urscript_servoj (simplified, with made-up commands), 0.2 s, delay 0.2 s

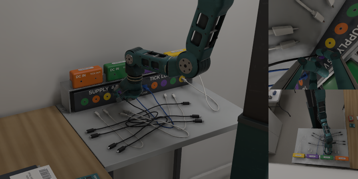R joints 4 7 80 -1 -85 18, 513 -58 862, 63 -24 -74, 69 -27 67, 27, tips 0 29 107, 16 9 153, -16 9 152. Torso joints 826. Base. Camera -411 1004 1563, 57 -70 -43, -77 -63 0
servoj([0.0628, 0.1270, 1.4018, -0.0087, -1.4905, 0.3113])
rq_move(208)
set_thumb([0.000, 0.029, 0.107])
set_index([0.016, 0.009, 0.153])
set_middle([-0.016, 0.009, 0.152])
set_torso([0.826])
set_base([0.000, 0.000, 0.0000])

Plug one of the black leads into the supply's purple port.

servoj([0.0616, 0.1174, 1.4118, -0.0059, -1.4876, 0.3121])
rq_move(207)
set_base([0.000, 0.000, -0.0002])
